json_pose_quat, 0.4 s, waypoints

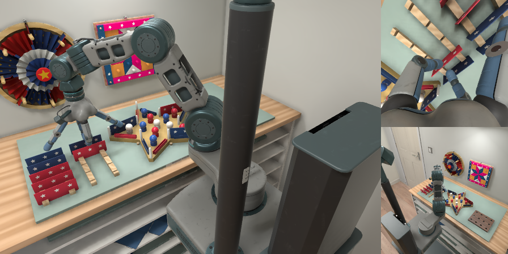R 530 273 91, 0 -1 -100, 100 -5 0, 16, tips 0 -18 157, 124 0 139, 0 17 157, -124 0 139. Base. Camera -294 425 630, 68 -49 -55, -59 -81 -1
{"arm": {"position": [0.530, 0.273, 0.091], "rotation": [0.000, 0.725, 0.689, -0.003], "gripper": 0.016, "thumb": [0.000, -0.018, 0.157], "index": [0.124, 0.000, 0.139], "middle": [0.000, 0.017, 0.157], "ring": [-0.124, 0.000, 0.139]}, "base": [0.000, 0.000, 0.000]}

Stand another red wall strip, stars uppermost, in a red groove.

{"arm": {"position": [0.534, 0.283, 0.081], "rotation": [-0.001, 0.719, 0.695, -0.002], "index": [0.124, 0.000, 0.138], "middle": [0.000, 0.018, 0.157], "ring": [-0.124, 0.000, 0.138]}, "base": [0.000, 0.000, -0.001]}
